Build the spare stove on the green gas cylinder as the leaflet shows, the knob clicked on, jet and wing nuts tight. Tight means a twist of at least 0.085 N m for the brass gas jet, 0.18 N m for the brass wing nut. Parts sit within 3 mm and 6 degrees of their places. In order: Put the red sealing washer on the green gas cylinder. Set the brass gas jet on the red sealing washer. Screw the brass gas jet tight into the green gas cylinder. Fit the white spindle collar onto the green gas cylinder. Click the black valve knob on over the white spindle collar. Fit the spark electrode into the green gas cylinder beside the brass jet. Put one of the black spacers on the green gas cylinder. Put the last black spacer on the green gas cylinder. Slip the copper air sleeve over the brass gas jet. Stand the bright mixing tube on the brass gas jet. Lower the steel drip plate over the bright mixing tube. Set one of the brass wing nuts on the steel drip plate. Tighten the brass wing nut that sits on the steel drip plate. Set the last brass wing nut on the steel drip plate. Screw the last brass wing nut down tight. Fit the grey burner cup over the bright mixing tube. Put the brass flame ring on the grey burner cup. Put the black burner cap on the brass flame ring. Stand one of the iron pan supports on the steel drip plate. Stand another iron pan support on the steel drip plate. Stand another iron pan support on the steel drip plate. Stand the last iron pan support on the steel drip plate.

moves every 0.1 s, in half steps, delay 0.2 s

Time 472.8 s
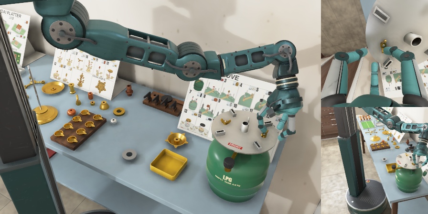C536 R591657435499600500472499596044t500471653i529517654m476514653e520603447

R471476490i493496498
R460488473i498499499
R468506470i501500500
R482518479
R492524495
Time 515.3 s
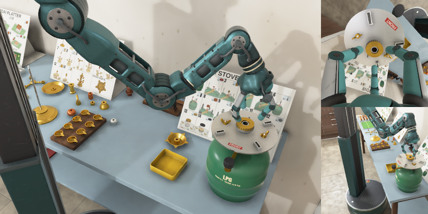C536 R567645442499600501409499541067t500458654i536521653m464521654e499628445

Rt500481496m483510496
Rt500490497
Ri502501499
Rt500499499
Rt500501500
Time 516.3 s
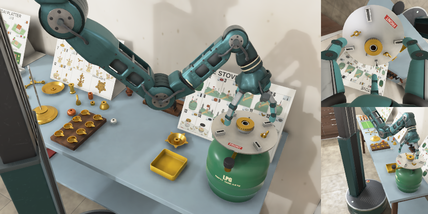C536 R565645445499600501408499539139t500423653i568539653m432539653e498629446

R439508597498486500500t500504500i490495500m509495500
R436510603500486500500t500505500i490494500m509495500
R434510603500486500500t500507500i489494500m510494500
R435510599500488502500t500508500i490494500m510494500
R441510593500490502500t500508500i490494500m510494500
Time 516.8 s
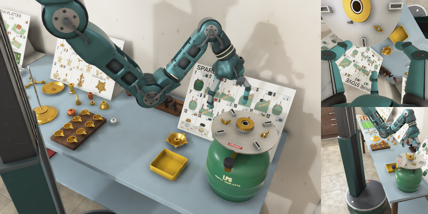C536 R551647468500600500404500528110t500434653i553531653m446531653e488635458

R448508582500492500500t500508500i490494497m510494499
R455506570500494500500t500508500i490494493m510494494
R470504548t500508500i496498499m506497497
R488504521t500509500i497498496m504497495
Rt500512494m502499497
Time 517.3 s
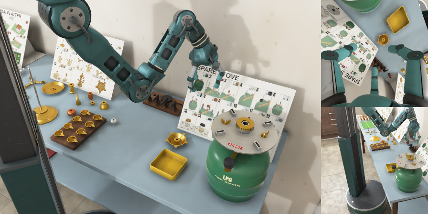C536 R535649492501600499402501519077t500446653i537522650m462522651e479638468

Rt500503500i494497497m505497498
Rt500513498i484491493m516491493
Rt500503496i500500499m500500499
Rt500509497i494497498m506497498
R500504500t500496498i509505502m491505502
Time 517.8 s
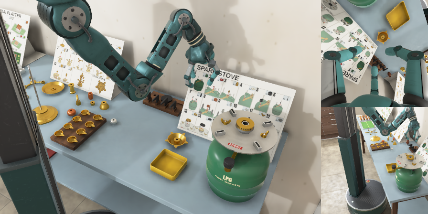C536 R534650495500600500402500519057t500458651i530517645m470517645e478638470

R500516500t500498498e500516500
R500530500t500497498e500530500
R500538500e500538500
R500546500e498542498
R500550500e496546496
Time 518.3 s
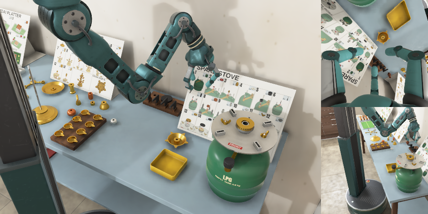C536 R534654495500600500402500519059t500462646i533519645m467519645e477641469

R500544500e498542498
R500540500e500540500
R500540500e500540500
R500540500e500540500
R500538500e500540500
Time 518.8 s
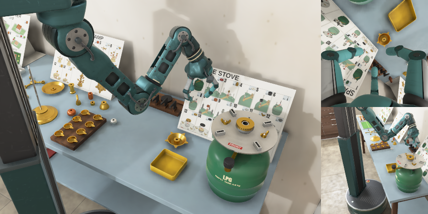C536 R534666495500600500402500519061t500461646i534520645m466519645e477652469

R500540500e500540500
R500540500e500540500
R500540500e500540500
R500540500e500540500
R500538500e500540500
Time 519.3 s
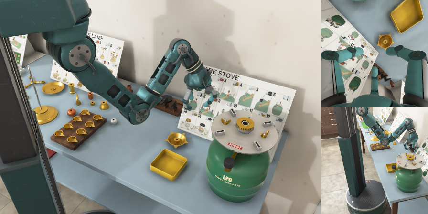C536 R534677495500600500402500519061t500461646i534520645m466519645e477664469

R500538500e500540500
R500538500e502540500
R500540500e500542500
R500538500e502540500
R500530500e504536504
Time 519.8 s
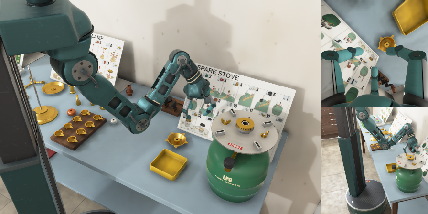C536 R534688495500600500402500519061t500461646i534520645m466519645e477675469

R500518500e506526504
hold
hold
hold
hold
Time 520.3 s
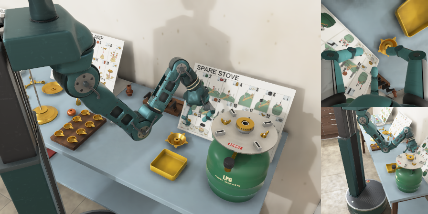C536 R534695495500600500402500519061t500461646i534520645m466519645e478682470

R496502500
R483500509506498494500
R466498523509494485500
R449500538509494485500
R436502551507494491500
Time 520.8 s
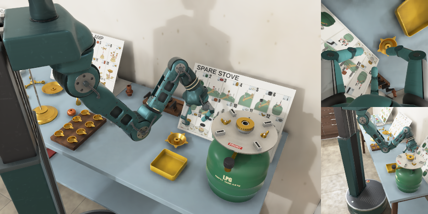C536 R532695496502600501402502519061t500461646i534520645m466519645e476683469

R425504566506494498500
R420502576504494500500
R422502586502492504500
R429502596499492508500
R444506605495494508500
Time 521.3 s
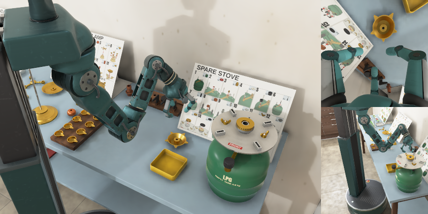C536 R514695511510599508401509513061t500461646i534520645m466519645e464687473

R461514611491494509500
R483524616491494509500
R501532614492494507500
R516538605496494504500
R525542590
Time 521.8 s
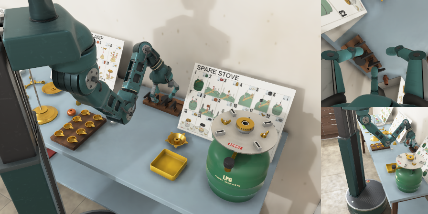C536 R501698540502600502400502507061t500461646i534520645m466519645e461678490

R528542574502498502500
R527540558502498500500
R521536542
R512530529
R507518515
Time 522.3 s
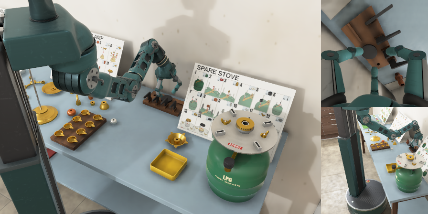C536 R506709563500600498400500503061t500461646i534520645m466519645e465664504

hold
hold
hold
hold
R502514500
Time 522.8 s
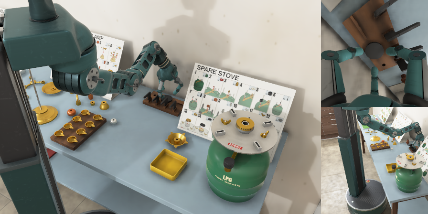C536 R508713567500600499400500503061t500461646i534520645m466519645e466660507

R502526500502498502500
R500534500
R500538500
R500536498
R500528498
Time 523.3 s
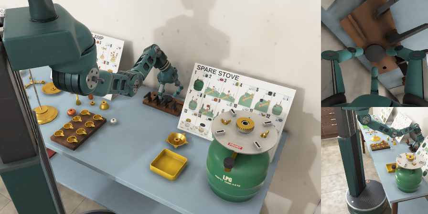C536 R508718567499600500400499502061t500461646i534520645m466519645e466661506

R498520498
Ri500500501
Rt500498501
Ri500500502m500500501
Rt500500499i497498496m503498496
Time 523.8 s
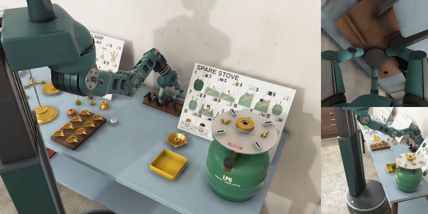C536 R508722567500600501400500502060t500463645i534520644m466520645e466660506

R498514500t500504494i495497494m505497494
R498510498t500504498i496498499m503498499
R493506492t500504500i495497501m505497501
R491502485
R486504479t500503499i495497498m505497498
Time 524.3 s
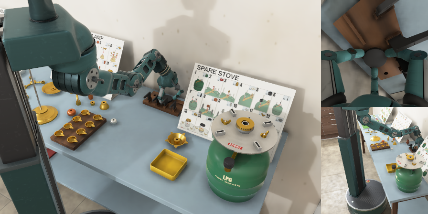C536 R508723567500600501400500502054t500466640i531518640m469518641e466661506

R486506479i498499498
R486506479
R488504481
hold
R495504492
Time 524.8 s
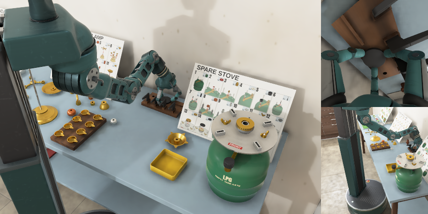C536 R506722564500600501400500502052t500466642i529517641m469518642e464667502

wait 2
Rt500502499m504497499
R498502496t500501500i499500500m501499500
Rt500500501i500500501m500500501
Rt500499502i501501502m499501502
Rt500498504i502501504m498501504
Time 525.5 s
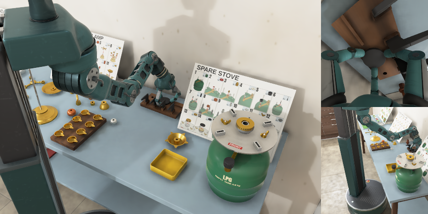C536 R505722562500600501400500502053t500465642i529517641m469518642e463668501

Rt500498503i502501503m499501503
hold
hold
R500506498i502501501
R498496498m498501502
R498482498t500498500
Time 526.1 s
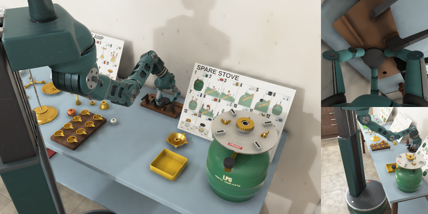C536 R505722562500600501400500502055t500465644i530517644m468519645e463668501

R500464500500498500500
R500450500500494500500t500499500m501500499
R500452500500480500500t500499501i501501500
R500460502500466500500t500499501
R502472504500456500500i502501500
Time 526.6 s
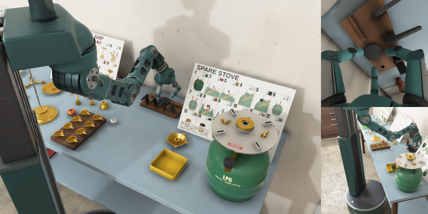C536 R505713562500600501400500498059t500462645i532518645m466520646e463668501

R504484506498450500500
R504494506500442500500
R504500506500440500500
R504506502500444500500
R504512500502450500500
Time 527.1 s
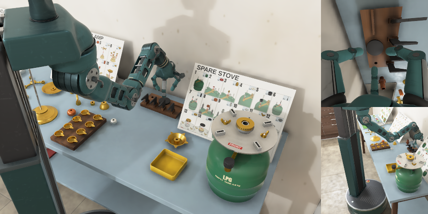C536 R505708563500600500412500453060t500462646i534519645m467519646e464670498

R500522500502460500500
R500526500500470500500
R500518498500484500500
hold
hold
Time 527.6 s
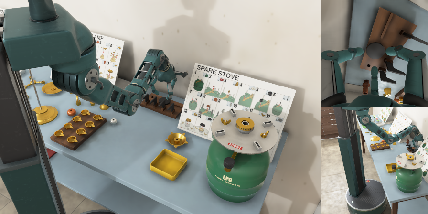C536 R506713563500600500436500423060t500461646i534519645m467519646e466673494

hold
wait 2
R496512498
R494526496
R496536496
R498540498
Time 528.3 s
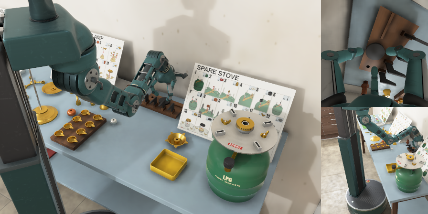C536 R505715563500600500436500423060t500461646i534519645m467519646e466674493

R500536500
R500528500500498500500
R500518498
R500518498m499501501
hold
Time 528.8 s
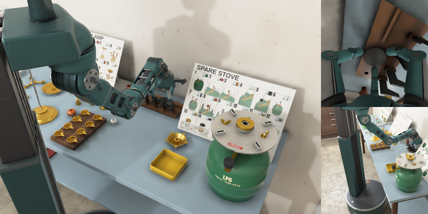C536 R505722563500600501437501423060t500461646i534520644m467519645e465676491

Ri500500502
Rt500502498i496498497m502499497
Rt500507492i492495492m507496492
Rt500511493i496497499m503498499
Rt500510497i487493497m512493497
Rt500518494i477487492m522487492
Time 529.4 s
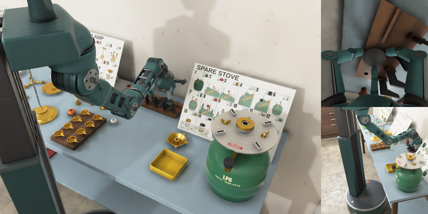C536 R505723563500600500437500423055t500464643i531518641m469518641e465676491

Rt500524488i469482482m530483482
Rt500525486m529483482
Rm528484483
Rt500524487i471483483
R500504500
R500500500
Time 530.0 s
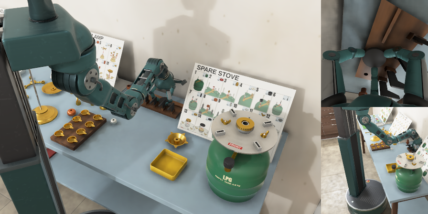C536 R505723563500600500437500422050t500466642i529517640m472516640e465676491

R500496500
R500492500
R500490500
R500488500
R500486500i472483480m528483481
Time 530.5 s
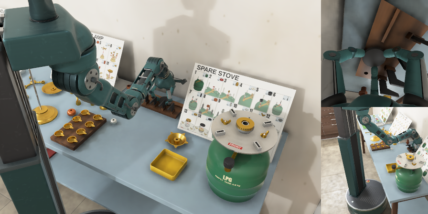C536 R505722563500600500437499422049t500467642i528516642m472516641e465676491

R500484500
R500476500
R500464500500502500500
R500450498502504500500
R499442492504504498500t500522489i472483479m529483480
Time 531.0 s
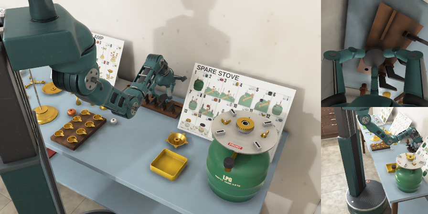C536 R505717563500600500437500423048t500467642i528516642m472516642e465676492

R498432480506506498500
R495424466506512498500
R496420444506520498500
R498426422506526498500
R507444403504534500500
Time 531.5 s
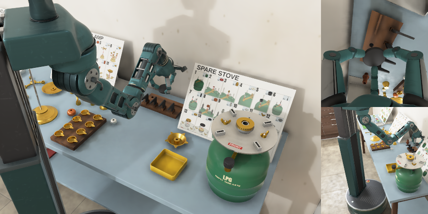C536 R504699557502600505431505428048t500467642i528516642m472516642e465676491

R518462394500540502500
R532478393498544504500
R548490396496546504500
R563500403492546507500
R575508410492546507500
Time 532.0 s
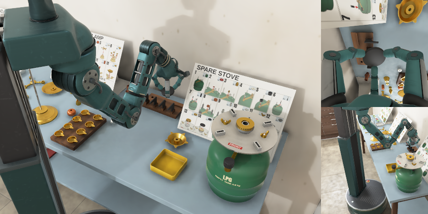C536 R509687531504600507410507456048t500467642i528516642m472516642e466680484

R584512419494542504500
R589514429494538504500t500522490i472483478m529482479
R586516439496534504500
R578516450496532502500
R565514459498530500500
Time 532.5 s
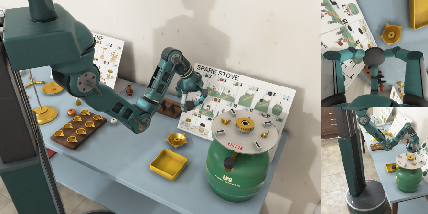C536 R531690509500600502400500494048t500467642i528516642m472516642e477680476

R550512468498526498500
R527508482
R508500493500504500500t500521490i471483477m529482479
Rm529482479
R498498500500500498500t500521491m529482479
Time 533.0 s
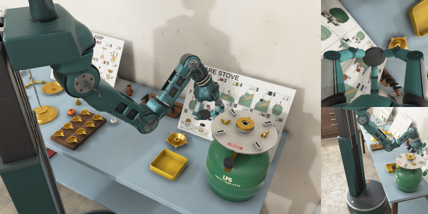C536 R544694500499600500401499515048t500467642i528516642m472516642e484677473

Rm529482479
Rm528482479
R500498500m528482479
R500492500m528482479e502492502
R500480500m528482479e502480500
R500466500i471483477m528482479e502466500
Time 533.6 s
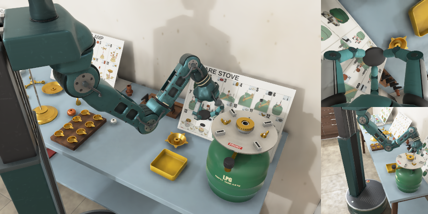C536 R544693500500600500401500515048t500467642i528516642m472516642e484677473

R500456500m528482479e502458502
R500448500m528482479e504454504
R500450500i471482477m528482479e504454504
R500456500i471482477m528482479e502458500
R498460500i471482477m528482479e500460500
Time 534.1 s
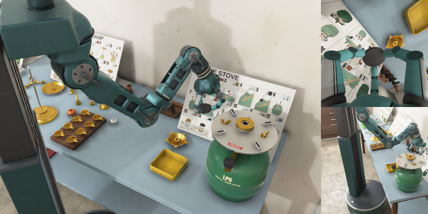C536 R544684500500600500401500515048t500467642i528516642m472516642e485668473

R498458498i471482477m528482479e500458500
R500458498i471482477m528482479e500458500
R500460500i471482477m528481479e502458500
R500460500t500521491i471482477m528481479e500460500
R500458500i471482477m528481479e502458500
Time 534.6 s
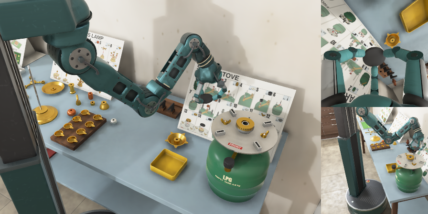C536 R544672500500600500401500515048t500467642i528516642m472516642e485657473

R500456500i471482477m528481479e502458500
R500458500i471482477m528481479e502458500
R500460500i471482477m528481479e500460500
R500468500i471482477m528481479e498462498
R500478500i471482477m528481479e496470496
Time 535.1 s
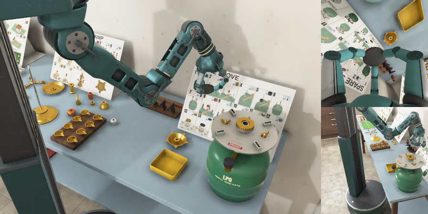C536 R544661500500600500401500515048t500467643i528516642m472516642e485645473

Ri471482476m528481478
Ri471482476m528481478
Ri471482476m528481478
R500496500i471482476m528481478
Ri471482476m528481478
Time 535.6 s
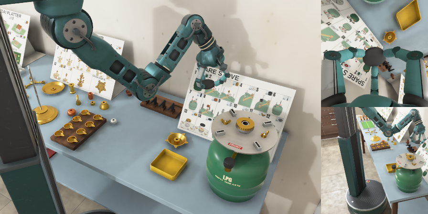C536 R544656500500600500401500515048t500467643i528516642m472516642e484640473

R500496494i471482476m528481478
R508492477502504502500i471482476m528481478
R517488457502508504500i471482476m528481478
R525484438502508502500i471482476m528481478
R532482421502508502500i471482476m528481478
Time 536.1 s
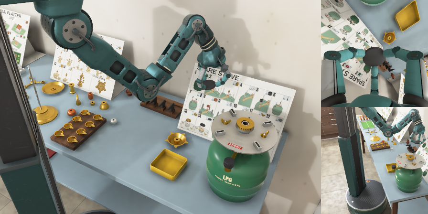C536 R545655497499600501402499517048t500467643i528516642m472516642e485640472

R537476407504510502500i471482476m528481478
R540474399502512502500t500521491i471482476m528481478
R542476392502514502500i471482476m528481478
R542480392502514502500i471482476m528481478
R540486399500516504500i471482476m528481478
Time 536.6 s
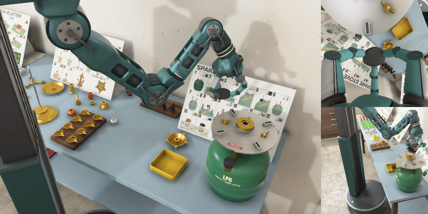C536 R555650473497600504404496527048t500467643i528516642m472516642e493638461

R537492407500516504500i471482476m528481478
R530500419500516506500i471482476m528480478
R525506434499516508500i471482475m528480478
R520506450499516508500i471482475m528480478
R515504463498514506500i471482475m528480478
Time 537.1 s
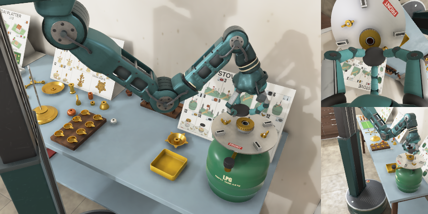C536 R564648448493600506409491541048t500467643i528516642m472516642e502632448

R509502481498508502500i471482476m528480478
R502500494i471482476m528480478
Ri471482476m528480478
R498498502500500500500i471482475m528480478
Ri471482475m528480478
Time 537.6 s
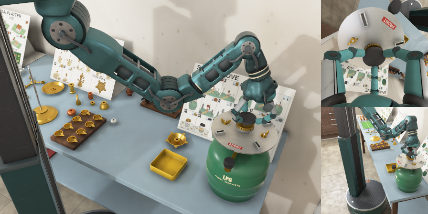C536 R567649441489599506413488548048t500467643i528516642m472516642e505629444

Ri471482475m528480478
Ri471482475m528480478
Ri472482475m528480478
Ri472482475m528480478
R500502502498500502500i472482476m528480478
R500508504496500504500i472482476m528480478
R500514502496500502500t500521491i472482476m528480478
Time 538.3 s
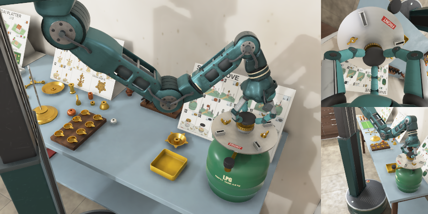C536 R567649441489599506413488548048t500467643i528516642m472516642e505629444

R500516500i472482476m528480478
R500510500i472482476m528480478
Ri472482476m528480478
Ri472482476m528480478
Ri472482476m528480478
